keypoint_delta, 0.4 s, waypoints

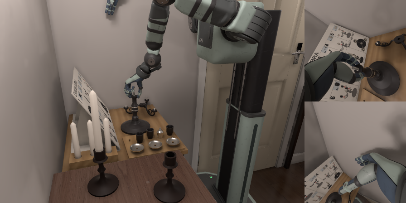R -196 -24 1072, -25 89 -39, -36 28 89, 81, tips 13 -10 103, 18 89 104, 3 90 105, -11 90 102. L -84 348 926, 1 100 0, 93 -1 -36, 23, tips 15 -22 104, 20 -58 105, 5 -58 105, -8 -34 52. Base. Camera 515, 0 38 93, 100 1 0

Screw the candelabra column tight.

R500500500499500499500500499 L500500499467500490527499513t499487496i499507498m500506498r500500498 B500500500
